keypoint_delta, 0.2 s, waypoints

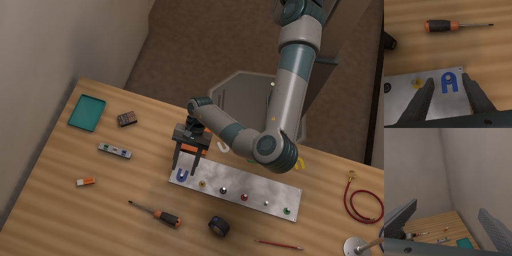R -32 971 1181, -46 7 -88, -83 31 46, 128. L 93 1458 570, -15 85 -50, -96 0 29, 58. Camera 1517, 7 89 45, 100 -8 0

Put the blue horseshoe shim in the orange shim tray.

R500500500500500500500500500 L498523492500501500499501499
